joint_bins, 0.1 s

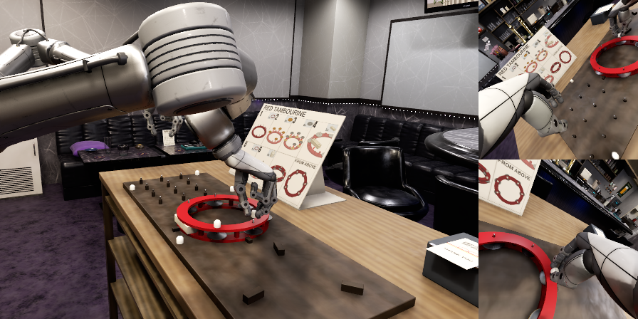R joints 99 54 -91 99 -112 76 -89, 654 -146 79, 0 0 -100, 94 -35 0, 6, tips 17 38 135, 26 61 136, 6 60 135, -11 46 62. L joints 114 92 -105 135 80 -50 52, 560 276 193, 0 0 -100, -94 35 0, 36, tips 14 -25 134, 26 -77 136, 7 -76 135, -11 -43 71. Torso joints 585. Camera 283 -794 376, 44 87 -24, 89 -45 3

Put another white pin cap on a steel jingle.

128 128 128 128 128 128 128 0 128 129 128 128 128 128 128 128 128 128 128 128 128 128 128 128 128 128 128 89 128 128 128 128 128 128 128 128 128 128 128 128 128
